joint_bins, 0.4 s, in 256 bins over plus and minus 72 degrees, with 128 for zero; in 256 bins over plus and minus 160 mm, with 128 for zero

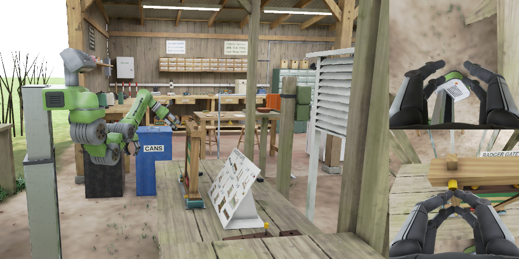R joints -51 42 60 26 92 125 -86, 598 168 1064, 72 -21 -66, -28 -96 0, 0, tips 18 -8 146, 18 7 148, -18 6 146, -18 -5 146. L joints 52 28 61 15 129 139 -139, 414 620 802, -2 -7 -100, 82 -57 2, 34, tips 18 25 147, 18 -25 147, -18 -25 147, -18 25 146. Torso joints 543. Base. Camera -2 -1519 1364, 38 91 -18, 92 -38 1

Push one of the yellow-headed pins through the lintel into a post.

126 126 131 128 126 130 127 0 128 128 128 128 128 128 128 128 128 128 128 128 128 128 128 128 128 128 128 69 128 128 128 128 128 128 128 128 128 128 128 128 128 128 128 128
